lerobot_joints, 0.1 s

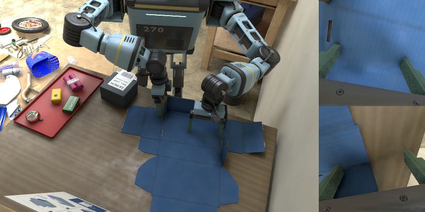R joints 127 17 -105 101 -84 67 0, 466 3 35, 3 16 -99, -99 15 0, 104. L joints 101 32 -73 89 68 -90 46, 591 169 16, 18 -2 -98, -13 -99 0, 104. Torso joints 396. Base. Camera 1291 -36 906, -68 2 -73, -2 100 5
{"right_j1.pos": 126.6, "right_j2.pos": 17.2, "right_j3.pos": -105.1, "right_j4.pos": 100.8, "right_j5.pos": -84.0, "right_j6.pos": 66.8, "right_j7.pos": 0.2, "right_grip.pos": 95, "left_j1.pos": 100.7, "left_j2.pos": 32.0, "left_j3.pos": -73.1, "left_j4.pos": 88.9, "left_j5.pos": 68.2, "left_j6.pos": -90.1, "left_j7.pos": 45.6, "left_grip.pos": 94, "t1.pos": 395.7, "forward.pos": 0.0, "left.pos": 0.0, "turn_left.pos": 0.0}

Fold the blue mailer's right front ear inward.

{"right_j1.pos": 125.1, "right_j2.pos": 13.8, "right_j3.pos": -103.8, "right_j4.pos": 95.8, "right_j5.pos": -83.7, "right_j6.pos": 65.8, "right_j7.pos": -1.6, "right_grip.pos": 80, "left_j1.pos": 99.7, "left_j2.pos": 31.8, "left_j3.pos": -73.8, "left_j4.pos": 88.0, "left_j5.pos": 67.6, "left_j6.pos": -88.8, "left_j7.pos": 45.2, "left_grip.pos": 95, "t1.pos": 395.0, "forward.pos": 0.0, "left.pos": 0.0, "turn_left.pos": 0.0}
